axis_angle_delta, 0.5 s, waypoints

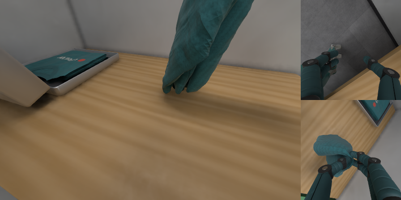R 425 -285 403, 39 9 -92, 92 -7 39, 0, tips 0 -7 145, 12 5 147, -12 5 146. L 277 320 82, 1 1 -100, 100 -1 1, 61, tips 0 40 146, 12 -38 146, -12 -38 147. Base. Head -25 40. Camera 185 -36 254, 69 -32 -64, -42 -91 0

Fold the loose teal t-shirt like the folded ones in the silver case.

right position: -0.3 -0.6 0.9; rotation: 0.00 0.00 -1.00 16.1; thumb: 0.0 2.8 -1.8; index: 0.0 -2.4 -1.4; middle: 0.0 -2.4 -1.4
left position: 0.0 0.0 0.0; thumb: 0.0 0.0 0.0; index: 0.0 0.0 0.0; middle: 0.0 -0.1 0.0
